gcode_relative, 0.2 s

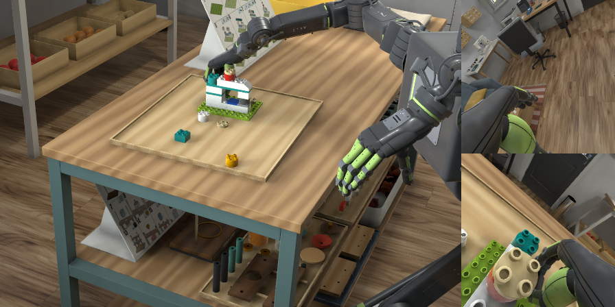R 443 -594 36, 3 3 -100, 87 -50 1, 25, tips 14 25 124, 24 66 125, 6 66 124, -10 42 56, -22 42 51. L 355 356 293, 0 0 -100, -100 0 0, 96, tips 15 12 123, 21 -106 124, 4 -106 125, -13 -107 122, -28 -104 102. Base. Camera 817 1325 912, -19 -85 -49, -98 19 4

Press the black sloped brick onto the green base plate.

T1 G91 G1 X0.5 Y-1.0 Z8.2 A0.0 B0.0 C0.0 S10.4
T2 G91 G1 X0.8 Y-0.7 Z0.0
